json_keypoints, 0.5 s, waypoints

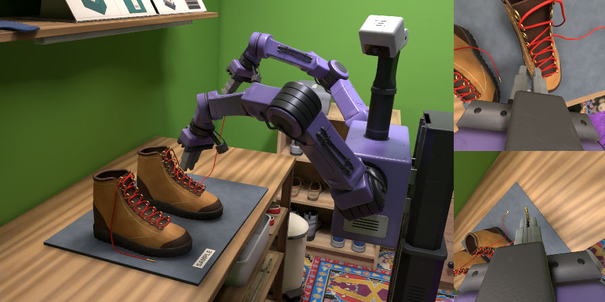R 562 -209 331, 56 -7 -83, -49 -83 -26, 3. L 560 134 183, 37 -14 -92, -51 -86 -7, 12. Base. Camera 58 1267 671, 30 -89 -34, -94 -33 4
{"right": {"points": [495.5, -200.5, 430.5, 568.1, -199.3, 334.2, 556.8, -218.5, 328.2]}, "left": {"points": [515.4, 150.7, 292.6, 552.2, 120.0, 181.4, 568.5, 147.6, 183.8]}, "base": [0.0, 0.0, 0.000]}

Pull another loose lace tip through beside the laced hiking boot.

{"right": {"points": [522.9, -111.6, 368.6, 584.7, -106.5, 265.4, 588.4, -126.0, 268.6]}, "left": {"points": [539.2, 230.9, 280.8, 577.0, 152.1, 197.0, 571.8, 176.9, 177.4]}}
